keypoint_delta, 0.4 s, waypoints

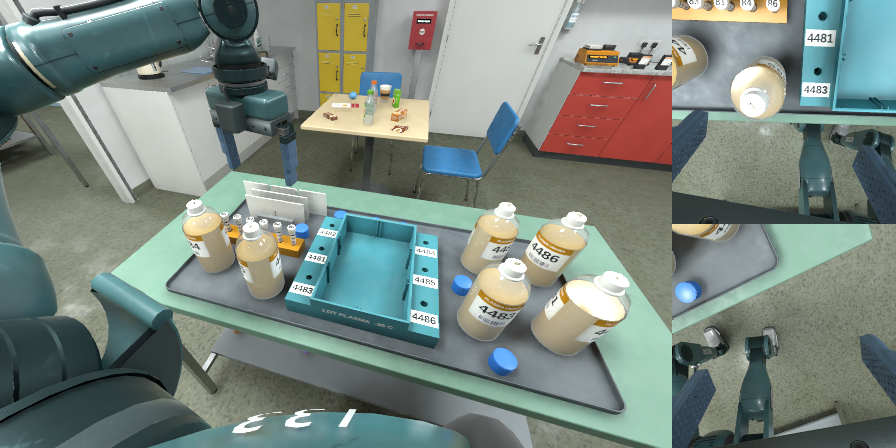R 453 224 80, 0 100 0, 89 0 -46, 110. L -126 214 395, 0 100 1, 89 1 -46, 110. Base. Head 27 40. Camera 538, 0 65 76, 100 0 0

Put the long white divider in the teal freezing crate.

R500500499499499501499499501 L500500499 B584557578
